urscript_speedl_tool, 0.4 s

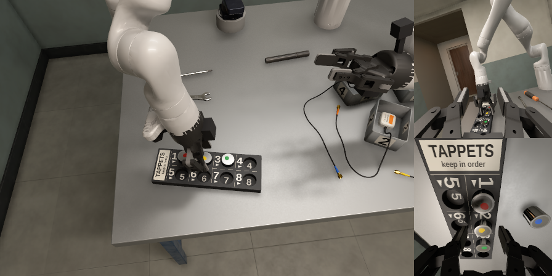R -33 588 321, 26 97 -4, 11 1 99, 56. L 223 391 395, -97 -21 -11, -16 26 95, 52. Camera 634, -4 85 53, 100 4 0

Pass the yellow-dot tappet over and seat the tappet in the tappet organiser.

speedl(in_tool([-0.008, 0.001, -0.022, 0.00, 0.00, 0.00]), a=5) # right
rq_move(88) # right
speedl(in_tool([0.000, 0.000, 0.000, 0.00, 0.00, 0.00]), a=5) # left
rq_move(100) # left
